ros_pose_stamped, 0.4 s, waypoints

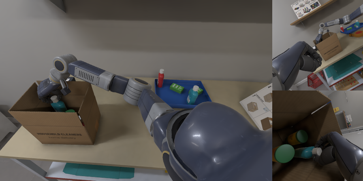R 694 -94 186, 32 -11 -94, 33 94 0, 21, tips 15 30 124, 21 65 125, 5 67 125, -13 61 122, -27 62 109. L 398 343 352, 9 -50 -86, -51 72 -47, 0, tips 15 -41 123, 21 -51 125, 5 -50 125, -13 -51 122, -28 -53 109. Base. Head -45 41. Camera 94 -59 631, 53 -54 -65, -71 -70 0
right_pose: {position: {x: 0.6940, y: -0.0945, z: 0.1855}, orientation: {x: 0.166, y: 0.971, z: -0.029, w: 0.171}}
right_gripper: {position: 0.0214}
right_thumb: {thumb_x: 0.0154, thumb_y: 0.0297, thumb_z: 0.1240}
right_index: {index_x: 0.0209, index_y: 0.0651, index_z: 0.1252}
right_middle: {middle_x: 0.0045, middle_y: 0.0671, middle_z: 0.1253}
right_ring: {ring_x: -0.0128, ring_y: 0.0609, ring_z: 0.1217}
right_little: {little_x: -0.0274, little_y: 0.0621, little_z: 0.1091}
left_pose: {position: {x: 0.3975, y: 0.3431, z: 0.3524}, orientation: {x: 0.265, y: -0.928, z: 0.261, w: 0.028}}
left_gripper: {position: 0.0000}
left_thumb: {thumb_x: 0.0146, thumb_y: -0.0411, thumb_z: 0.1233}
left_index: {index_x: 0.0210, index_y: -0.0511, index_z: 0.1254}
left_middle: {middle_x: 0.0045, middle_y: -0.0495, middle_z: 0.1246}
left_ring: {ring_x: -0.0126, ring_y: -0.0509, ring_z: 0.1219}
left_little: {little_x: -0.0279, little_y: -0.0526, little_z: 0.1090}
base: {forward: 0.0000, left: 0.0000, turn_left: 0.000}
head: {pan: -0.791, tilt: 0.711}

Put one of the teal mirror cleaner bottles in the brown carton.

right_pose: {position: {x: 0.6935, y: -0.0946, z: 0.1449}, orientation: {x: 0.167, y: 0.971, z: -0.028, w: 0.170}}
right_gripper: {position: 0.0057}
right_thumb: {thumb_x: 0.0165, thumb_y: 0.0495, thumb_z: 0.1178}
right_index: {index_x: 0.0208, index_y: 0.0547, index_z: 0.1221}
right_middle: {middle_x: 0.0046, middle_y: 0.0593, middle_z: 0.1227}
right_little: {little_x: -0.0275, little_y: 0.0620, little_z: 0.1092}
left_pose: {position: {x: 0.3972, y: 0.3429, z: 0.3521}, orientation: {x: 0.265, y: -0.928, z: 0.260, w: 0.027}}
left_thumb: {thumb_x: 0.0148, thumb_y: -0.0437, thumb_z: 0.1223}
left_index: {index_x: 0.0212, index_y: -0.0490, index_z: 0.1245}
left_middle: {middle_x: 0.0046, middle_y: -0.0485, middle_z: 0.1243}
left_ring: {ring_x: -0.0126, ring_y: -0.0513, ring_z: 0.1219}
left_little: {little_x: -0.0279, little_y: -0.0530, little_z: 0.1090}
base: {forward: -0.0001, left: -0.0004, turn_left: 0.001}
head: {pan: -0.789, tilt: 0.711}
